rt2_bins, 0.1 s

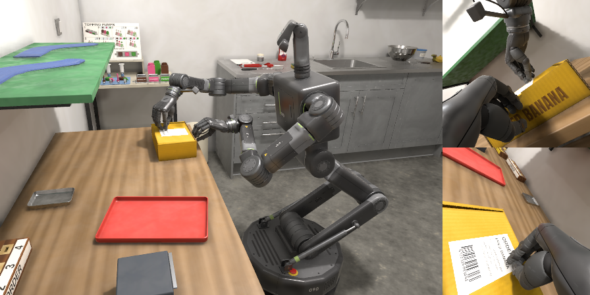R 616 -121 89, 11 13 -99, 65 74 17, 0, tips 10 43 119, 21 47 125, 3 52 125, -13 50 122, -28 53 109. L 481 -99 48, 76 4 -64, -64 -4 -76, 16, tips 15 -31 125, 21 -62 125, 4 -62 125, -12 -63 121, -27 -65 110. Base. Camera 683 1194 595, -21 -88 -42, -97 23 2

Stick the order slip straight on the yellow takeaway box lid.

0 119 127 128 128 128 128 255 128 128 128 128 128 128 128 128 128 128 128 128 128 128 128 128 128 128 128 128 128 211 128 128 128 128 128 128 128 128 128 128 128 128 128 128 128 128 128 128
